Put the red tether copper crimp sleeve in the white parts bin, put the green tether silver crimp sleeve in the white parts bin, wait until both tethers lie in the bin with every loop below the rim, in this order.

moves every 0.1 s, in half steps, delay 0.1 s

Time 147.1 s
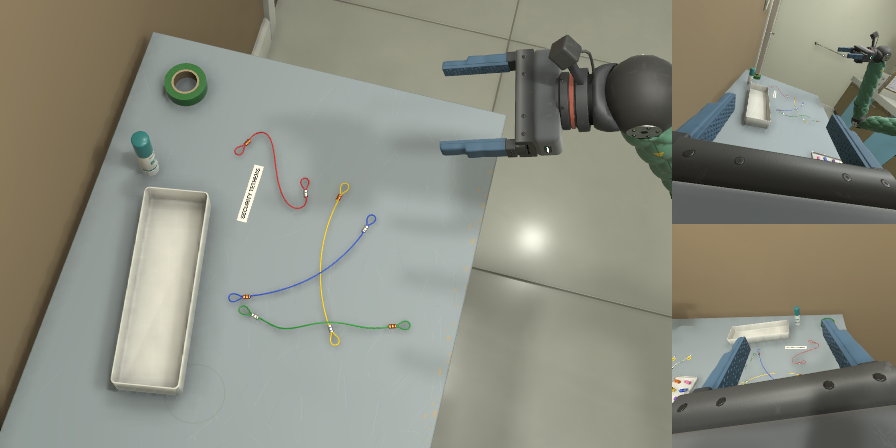C568 R526776396406534502498491600082e651860391 L430789271527507596596486475110e489826124

R425570533504474478500
R424568532506474479495
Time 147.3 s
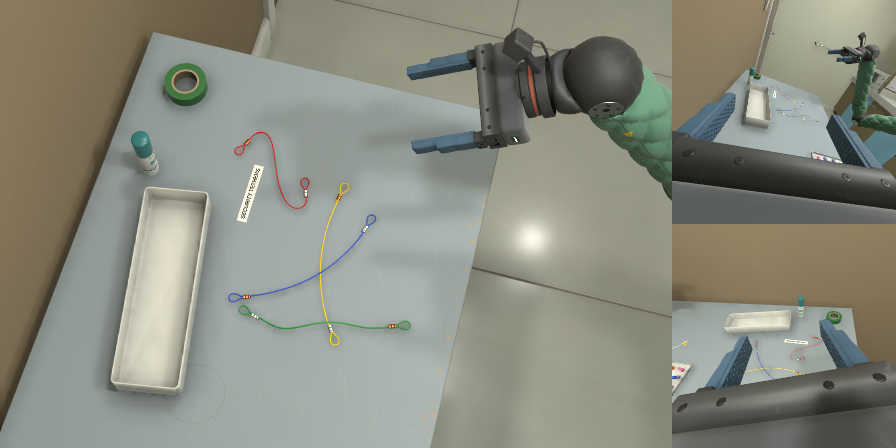C568 R518784400409541493488490599077e651856394 L430790271527507596596486475110e489826123

R426568530507474478500e473456526
R427568532507476478494e461456526
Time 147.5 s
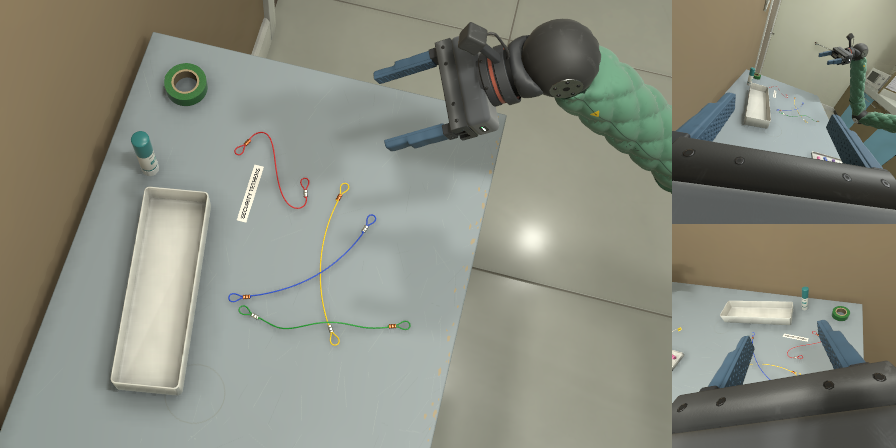C568 R512790402412547488480489597077e649852396 L430790271527507596596486475110e489826123

R427568532506476479500e452456524
R427568535506476479495e440458520
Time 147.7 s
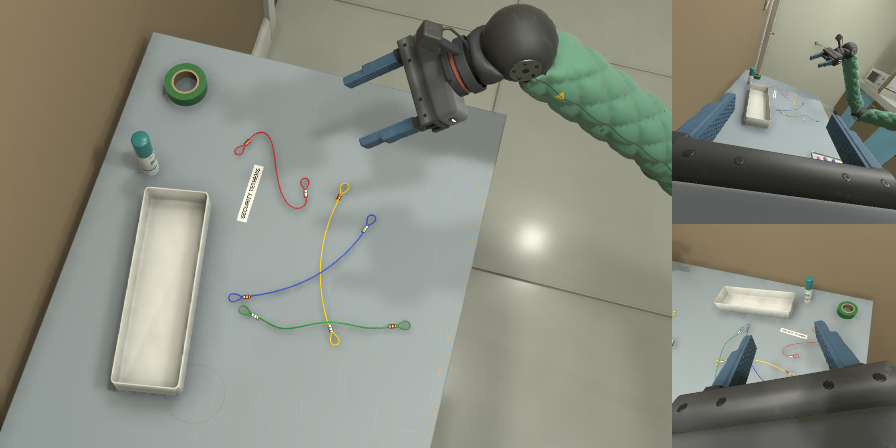C568 R504798406418554481471489595071e645848399 L430790271527507596596486475110e489826123

R428566533504474478500e425464515
R428566533506476476495e412470508
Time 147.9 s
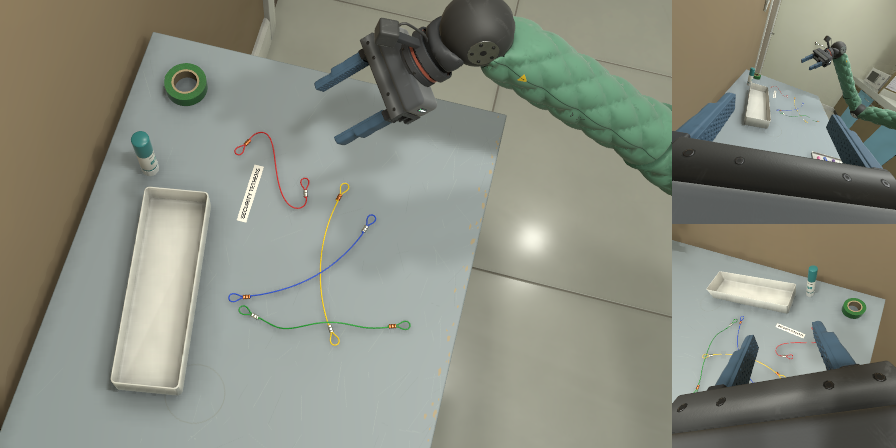C568 R496805410424560475461490592066e639844400 L430789272527507596596486475110e489826123

R428566533507476478500e399478500
R428566533507474478495e390482492
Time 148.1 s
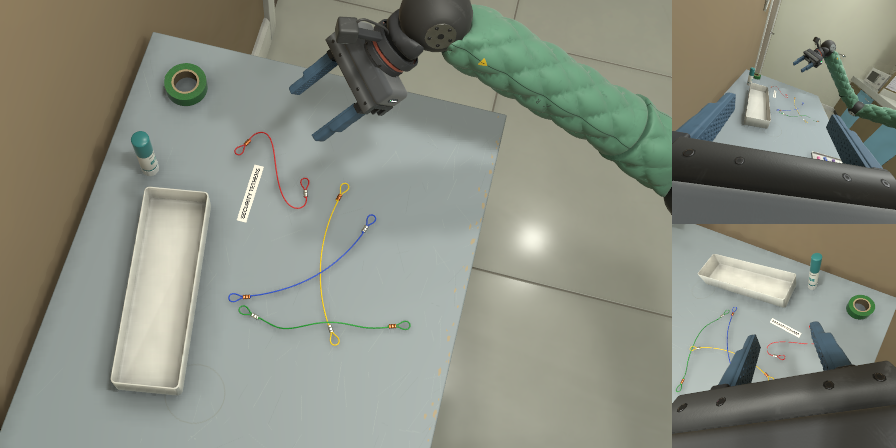C568 R488813414432567470453492588061e630841401 L430789272527507596596486475110e489826123

R439558527506474479500
R452550521506476479500
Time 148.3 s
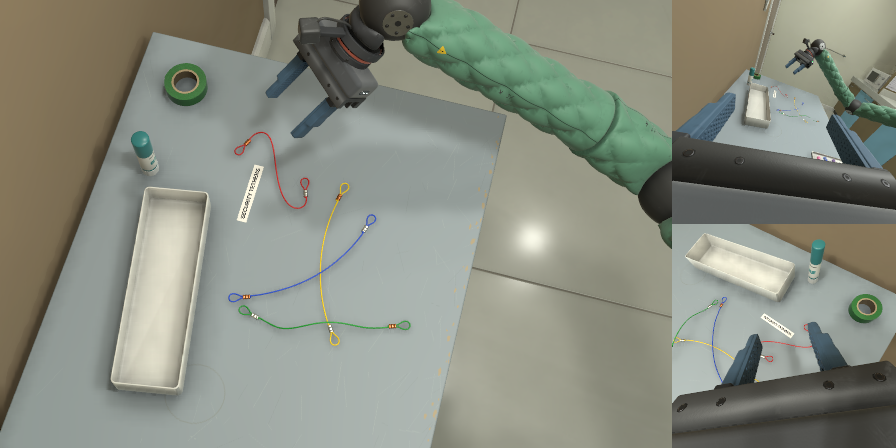C568 R481820417441572464444495583056e620839400 L430790272527507596596486475110e489826123

R462548517506482482500 L503496497
R466554516504488489500 L503496497
